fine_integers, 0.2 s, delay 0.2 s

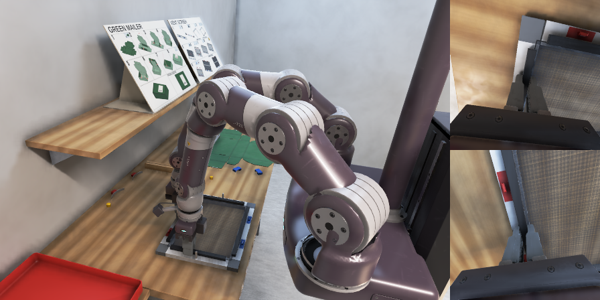R 482 -139 28, 1 0 -100, -100 -2 -1, 12. L 404 -4 28, 2 0 -100, 2 -100 0, 12. Base. Camera 155 620 681, 22 -87 -44, -96 -26 4
48204,-13915,2811,-22305,21971,-121,1178,40390,-374,2832,-31366,-352,-274,1182,0,0,0

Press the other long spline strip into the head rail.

48181,-13879,2347,-22311,21986,-49,0,40357,-339,2372,-31357,-350,-342,0,5,-7,-1
